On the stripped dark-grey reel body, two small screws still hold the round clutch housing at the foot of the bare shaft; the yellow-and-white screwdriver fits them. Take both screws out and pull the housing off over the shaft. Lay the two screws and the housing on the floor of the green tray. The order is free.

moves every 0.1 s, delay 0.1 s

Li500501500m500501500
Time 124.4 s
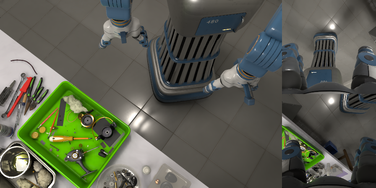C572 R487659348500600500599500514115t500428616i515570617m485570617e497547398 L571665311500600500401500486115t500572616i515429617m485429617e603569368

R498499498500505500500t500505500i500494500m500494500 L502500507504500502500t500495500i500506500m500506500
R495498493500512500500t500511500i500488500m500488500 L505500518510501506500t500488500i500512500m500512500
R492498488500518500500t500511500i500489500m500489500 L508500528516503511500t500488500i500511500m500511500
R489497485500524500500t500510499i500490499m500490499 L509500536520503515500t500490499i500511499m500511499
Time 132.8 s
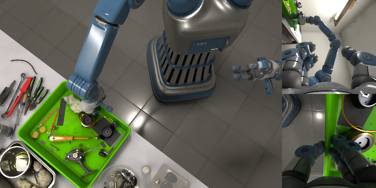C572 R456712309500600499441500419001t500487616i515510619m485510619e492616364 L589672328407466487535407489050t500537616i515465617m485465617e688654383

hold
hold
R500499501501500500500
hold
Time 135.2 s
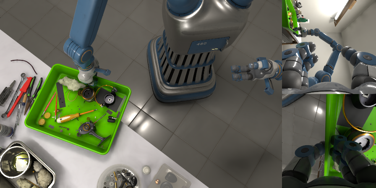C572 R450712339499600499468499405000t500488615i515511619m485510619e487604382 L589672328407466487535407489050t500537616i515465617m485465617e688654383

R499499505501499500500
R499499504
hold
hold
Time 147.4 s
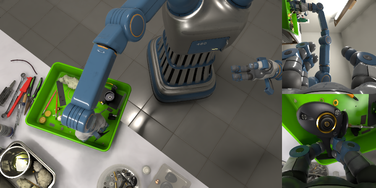C572 R457705282501600500575500566009t500482614i515510620m485517616e489644353 L589672328407466487535407489050t500537616i515465617m485465617e688654383

hold
R501487503
R505474504501501500500
R517468503502509501500
R529471501503519501500
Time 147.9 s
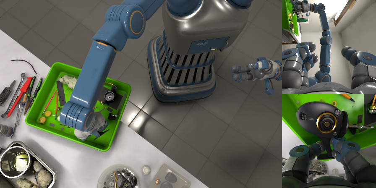C572 R458700283501600500576499565009t500482614i515510619m485517616e489640354 L589672328407466487535407489050t500537616i515465617m485465617e688654383

R537477499504526501500 L500500500
R540484499504530502500t500510495i501480486m499492496
R541488500504531503500
R540488501504531504500
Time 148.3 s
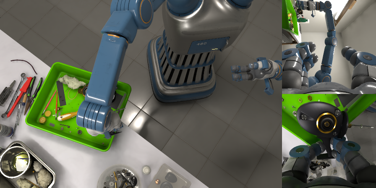C572 R473690283499600505594499534009t500482614i515510619m485517616e496629354 L589672328407466487535407489050t500537616i515465617m485465617e688654383

R539488503504530504500
R538488505504530505500
R537488507504531506500
R537488508503531507500
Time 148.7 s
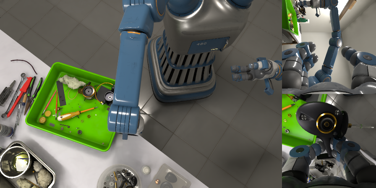C572 R491685284496599512599505488009t500482614i515510619m485517616e504621354 L589672328407466487535407489050t500537616i515465617m485465617e688654383

R535487509502530508500
R534487510501530509500
R533488512500530509500t500509495i502479485m498492496
R532488513500529510500
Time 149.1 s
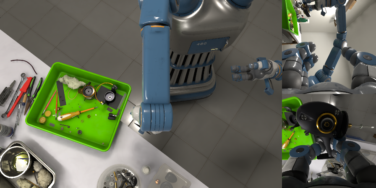C572 R506680288491598517582517445009t500482614i515510619m485517616e514614355 L589672328407466487535407489050t500537616i515465617m485465617e688654383

R530488514500529510500
R529488515499529511500
R527488516497529511500
R526488517496529512500
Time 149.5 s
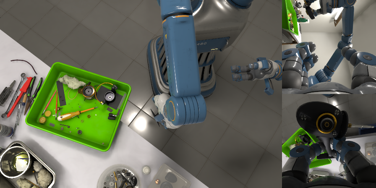C572 R520675294484596522546527416009t500482614i515510619m485516616e522607358 L589673328407466487535407489050t500537616i515465617m485465617e688654383

R524489518496528512500
R523488518495528513500
R522489519494528513500
R521489520492527513500
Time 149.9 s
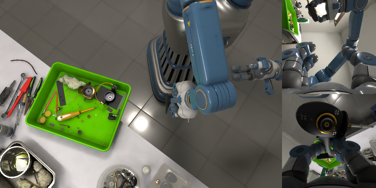C572 R531670301475594524501525403009t500482614i515510619m485516616e530601363 L589672328407466487535407489050t500537616i515465617m485465617e688654383

R519489520491527513500
R518489520491527513500
R517490520490526513500
R516490521489526513500i501478484
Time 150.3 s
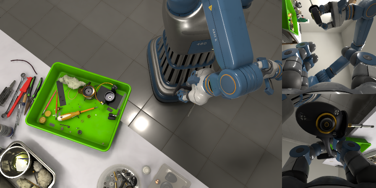C572 R540666310466591524458508410009t500482614i516510619m486517616e537595369 L589672328407466487536407489050t500537616i515465617m485465617e688654383

R514490521488525513500
R512490521487525513500
R511490521485525513500
R511490521485524513500
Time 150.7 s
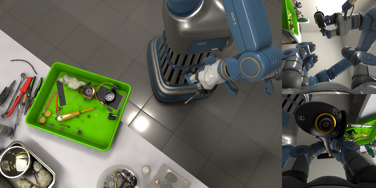C572 R546662319457588522428481433009t500482614i516509619m486517616e543591376 L589672328407466487536407489050t500537616i515465617m485465617e688654383

R510491520485522512500
R508493517486520510500
R505494513489515508500
R503496509493510506500
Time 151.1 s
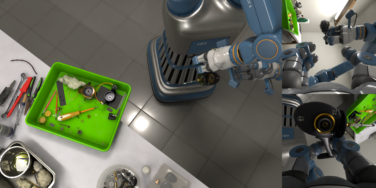C572 R550658328448584518417456467009t500481614i516509619m486517616e547587384 L589672328407466487536407489050t500537616i515465617m485465617e688654383

R502498504
R501499501499501500500
hold
hold
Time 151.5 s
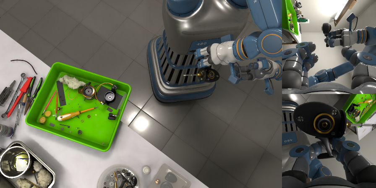C572 R551657330446582518416450478009t500481614i516509619m486517616e548586386 L589672328407466487535407489050t500537616i515465617m485465617e688654383

L492498498
L484497494501499500500
L476496492501498500500
L472495491501497500500
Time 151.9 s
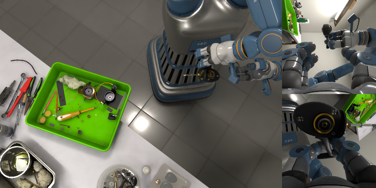C572 R551657330446582518416450478009t500481614i516509619m486517616e548586386 L585672326407466486536407488050t500537616i515465617m485465617e686655381

Rt500509496m496492496 L470494491501497500500
L470493491501498500500
L470492492
L470490493
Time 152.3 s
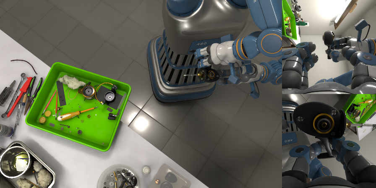C572 R551657330446582518416450478009t500481615i516508619m486516616e548586386 L572669322408466483536408488050t500537616i515465617m485465617e680659374

L472490495
L475491496500499500500
L482492497
L488495498
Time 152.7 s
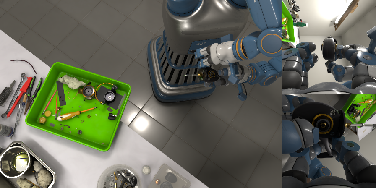C572 R551657330446582518416450478009t500480615i516508619m486516616e548586386 L560665319408466482536408488050t500537616i515465617m485465617e673660368

L494497499
hold
hold
hold
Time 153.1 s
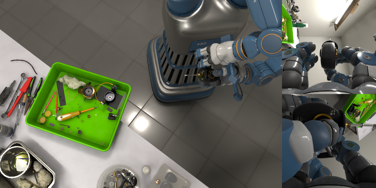C572 R551657330446582518416450478009t500480615i516508619m486516616e548586386 L556664319408466482536408488050t500537616i515465617m485465617e671661366

Lt500495500i500505500m500505500
hold
Lt500495500i500505500m500505500
Lt500495500i500505500m500505500
Lt500495500i500505500m500505500
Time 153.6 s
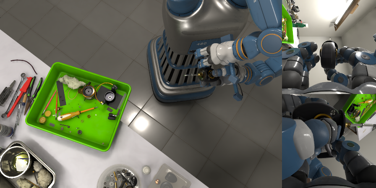C572 R551657330446582518416450478009t500480615i516508619m486516616e548586386 L557664319408466482536408488042t500533616i515469617m485469617e671661366

Lt500495500i500505500m500505500
Lt500495500i500505500m500505500
Lt500495500i500505500m500505500
Rt500510494i500479484m496494496 Lt500495500i500505500m500505500
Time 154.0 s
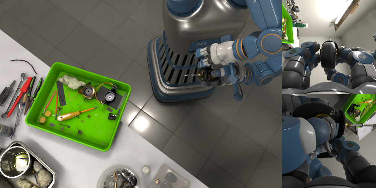C572 R551657330446582518416450478009t500480615i516508619m486516616e548586386 L557664319408466482536408488031t500527616i515474618m485474618e671661366

Lt500499500i500506500
Lt500496498i500503498m500503498
Lt500490495i500507496m500508496
Lt500483491i500512494m500513494
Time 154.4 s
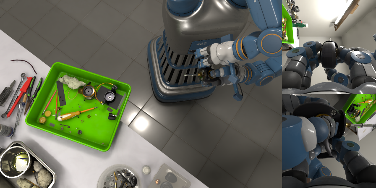C572 R551657330446582518416450478009t500481614i516508619m486516616e548586386 L557664319408466482536408488026t500525616i515477618m485476618e671661366

Lt500483490i499513493m501514493
Lt500484491
hold
Lm502514493
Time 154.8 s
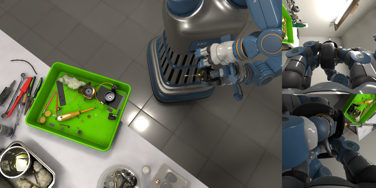C572 R551657330446582518416450478009t500480614i516507619m486516616e548586385 L556664319408466482536408489022t500523615i516478617m484477617e671661366

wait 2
Rt500505498i500489493m498497499
Rt500501500i500499500m500499500
Rt500499500i500504499m500501500 Li497512494
Rt500499499i500503497m499502499
Rt500498499i500505498m499502499
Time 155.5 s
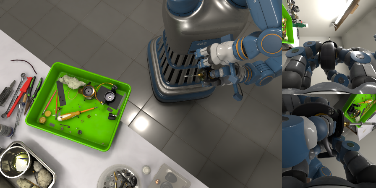C572 R551657330446582518416450478012t500479615i516509619m487517616e548586386 L556664319408466482536408489022t500523615i516478617m484477617e671661366

Rt500498500i500504498m499503500
Rt500493501i500512501m499508501 Li496512494m503514493
Rt500492501i499513501m499508502
Rt500495501m499505502
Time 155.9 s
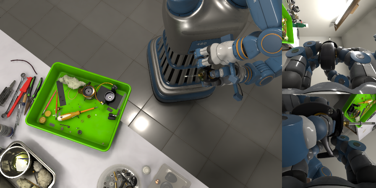C572 R551657330446582517416450478019t500476615i516514616m486520616e548586386 L557664319408466482536408489022t500523615i516478617m484477617e671661366

Rt500499500
R502497500t500502500i500504500
R505491499
R508484498 Lt500485492i495512494m504514493
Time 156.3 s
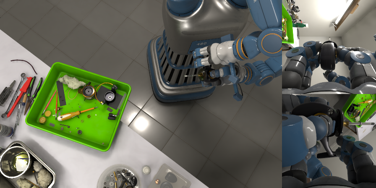C572 R551657330446582517416450478031t500471616i515524617m485525618e548586386 L557664319408466482536408489022t500523615i516478617m484477617e671661366

R510478497i500501500
R504477497
R492479496
R483483496
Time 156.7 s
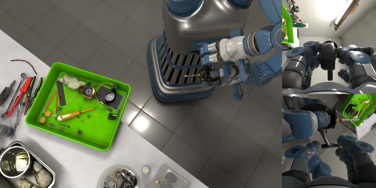C572 R554648329446582517416450478030t500473615i515525617m485525618e549586386 L557664319408466482536408489022t500523615i516478617m484477617e671661366

R480486497
R482489497
R487492498 Lm505514493
R493496500
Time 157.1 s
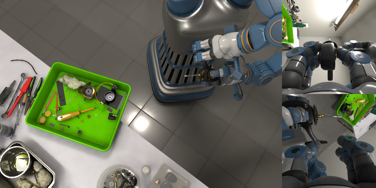C572 R547642327446582517416450478030t500473615i515525617m485525618e544585387 L557664319408466482536408489022t500523615i516478617m484477617e671661366

R497498501
hold
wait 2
Rt500498502i500502501m500502501 Li494512494m506514493
Rt500487505i500513504m500513504
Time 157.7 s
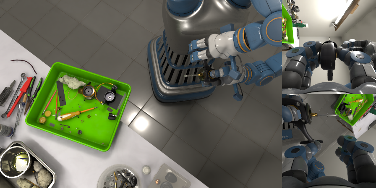C572 R545641327446582517416450478030t500473616i515525617m485525618e543585387 L557664319408466482536408489022t500523615i516478617m484477617e671661366

Rt500471505i500526504m500529504
R500500500t500462500i500537501m500535501
Rt500467495i500534496m500533496
Ri500523495m500523495
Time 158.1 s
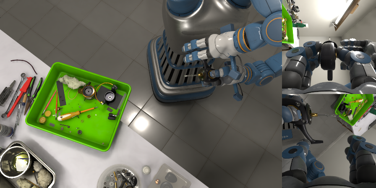C572 R545641327446582517416450478088t500443621i515553622m485553622e543585387 L557664319408466482536408489022t500523615i516478617m484477617e671661366

Rm500513496
hold
hold
R487499499t500504500i500495499m500495499
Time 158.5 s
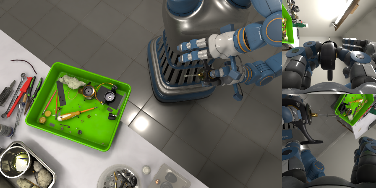C572 R545641327446582517416450478115t500429616i515569618m485570618e543585387 L557664319408466482536408489022t500523615i516478617m484477617e671661366

R471499497t500512501i500489500m500489500 Li493512494m507515493
R458500495t500512500i500489500m500489499
R451501493500501500500t500511499i500489499m500490499
R448503493499503500500t500510499i500489499m500490499
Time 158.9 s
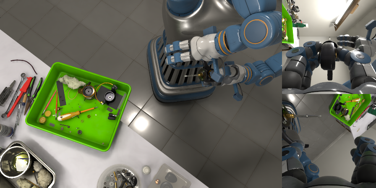C572 R531641325446582518416450478097t500440617i515559618m485559618e538584388 L557664319408466482536407489022t500523615i516478617m484477617e671661366

R448507492497506499500t500511500i500489500m500489500 L500499501501501501500
R450513491495511497500t500512498i500487497m500488498 L498496502505503504500
R452519490493516496500t500512496i500487495m500488496 L496491503511507508500
R454523489491519495500t500512493i500487493m500488493 L494487505516511511500
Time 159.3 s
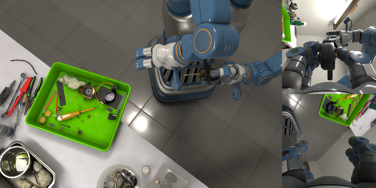C572 R508646321451585520413452492071t500452615i515545616m485546617e530585386 L556663319409463483540410482022t500523615i516478617m484477617e671661366

R455526488491520495500t500512493i500488494m500488493 L493485507518513514500
R455526489491521495500t500511496i500489497m500488496 L494485507519514515500i492512494m507515492
R456526489490521494500t500501500i500499500m500499500 L496486505519515514500
R456526489490521494500t500504497i500496498m500496498 L496485506519516514500
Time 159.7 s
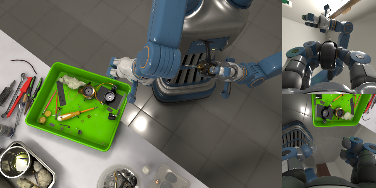C572 R488657315465591522412460526044t500466609i515532610m485533610e524590378 L554657322415449489550429450022t500523615i516478617m484477617e666663363

R455527489490522495500t500503499i500499499m500498499 L496486507519517514500
R455527488491522495500t500507497i500495498m500495498 L497487505518517514500
R456527488491521494500t500509497i500493498m500493498 L498488505517518514500e489513495
R456527489490521494500t500501500i500500501m500499500 L499489505517519514500
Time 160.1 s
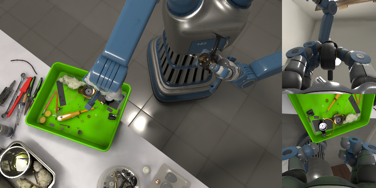C572 R468669310480596518424473559037t500470607i515529609m485530609e516599368 L552651324425434493545458421022t500523615i516478617m484477617e661666360

R456526489490521495500t500502500i500498500m500498500 L499489506516519513500
R456526489490521495500t500497502i500502501m500501501 L500490505515519513500
R457527489490521494500 L501491504515520513500
R457529489491520494500 L502492504515521513500
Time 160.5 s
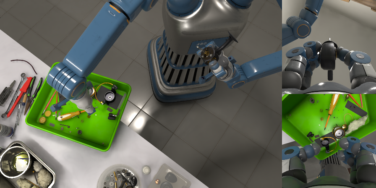C572 R448681305493599509446489583034t500471607i515528609m485528609e503613360 L552647326439421495524487404022t500523615i516478617m484477617e656671358

R459531490492518495500 L502493504514522513500
R467534492494513497500 L502494504513522513500i491512494m508515492
R475535494496508498500 L503494503512522512500
R485528496 L504495503511522512500
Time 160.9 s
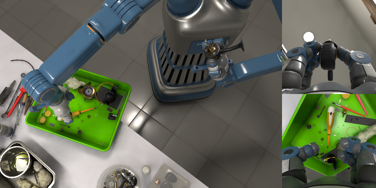C572 R432696301500600500467500594036t500470608i515529609m485529609e487635357 L553644327454412495491510401022t500523615i516478617m484477617e650676356

R492520498 L503497503511523513500
R497510499 L504498503510523513500
L504499503509523513500
L504500503508522513500
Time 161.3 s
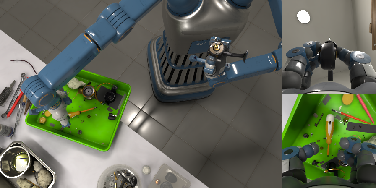C572 R428703300501600499468502595036t500470608i515529609m485529609e481649358 L554643328470405494454520413022t500523615i515478617m484477617e644680355

L504501502507520511500
L503500502505516508500
L502499502503510506500
L501499501501505503500
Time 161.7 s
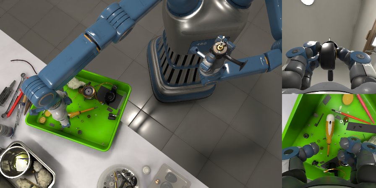C572 R429703300501600498468502595036t500470608i515529609m485529609e481649358 L556644329483402491430518431022t500523615i515478617m484477617e639684355

hold
hold
hold
hold
R500505501
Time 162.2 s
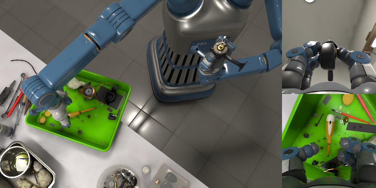C572 R429703300501600498468502595036t500470608i515529609m485529609e481649358 L556644329484402491428518433022t500523615i515478617m484477617e638684355

R499510500 Li491513493m509515491
R499515499
R500519500
R500520500
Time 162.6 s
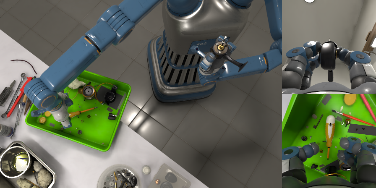C572 R428708300501600498468502595036t500470608i515529609m485529609e480652358 L556644329484402491428518433022t500523615i515478617m484478617e638684355

R500518500
R499519501500499500500
R500516500
R500512500
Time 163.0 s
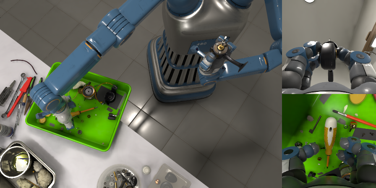C572 R428717300501600499468502595036t500470608i515529609m485529609e481655357 L556644329484402491428518433022t500523615i515478617m484478616e638684355

R500508500
hold
hold
Lt500485492i490512493m510514492
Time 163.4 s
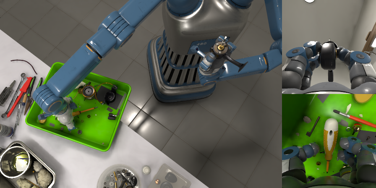C572 R428720300501600499467502595036t500470608i515529609m485529609e480658357 L556644329484402491428518433022t500523615i515478617m484478616e638684355

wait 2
R500500500
R500501500
R500502501
R500502501
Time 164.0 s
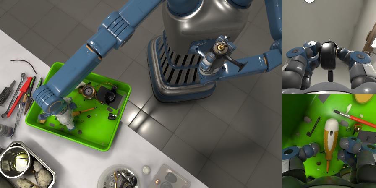C572 R428720300501600499467502595036t500470608i515529609m485529609e480659357 L556644329484402491428518433022t500523615i515478617m484478617e638684355

hold
R500501500
hold
hold
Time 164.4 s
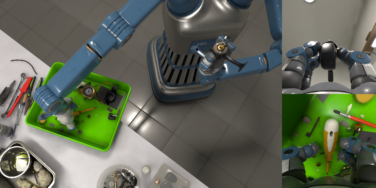C572 R428721300501600499467502595036t500470608i515529609m485529609e480659357 L556644329484402491428518433022t500523615i515478617m484478617e638684355

hold
hold
R500501501
hold
R500500500
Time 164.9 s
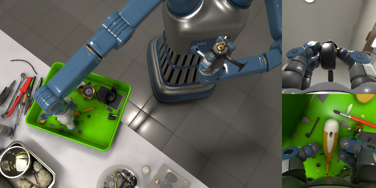C572 R428721300501600498467502595036t500470608i515529609m485529609e480659357 L556644329484402491428518433022t500523615i515478617m484478617e638684355

hold
R500501500
R500501501
hold
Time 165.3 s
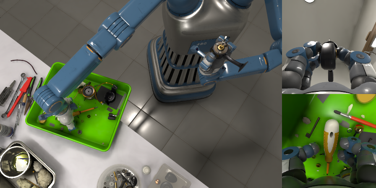C572 R428721300501600498467502595036t500470608i515529609m485529609e480660358 L556644329484402491428518433022t500523615i515478617m484478617e638684355

hold
hold
hold
hold
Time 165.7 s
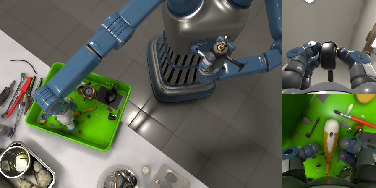C572 R428721300501600498467502595036t500470608i515529609m485529609e480659357 L556644329484402491428518433022t500523615i515478617m484478617e638684355

hold
hold
hold
hold
